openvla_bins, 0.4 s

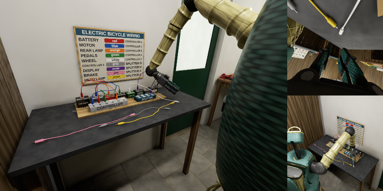R 236 -41 950, 78 63 -3, 32 -36 88, 30. Base. Camera 408, 3 -93 -37

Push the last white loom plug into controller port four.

133 154 142 121 126 120 68 128 128 128
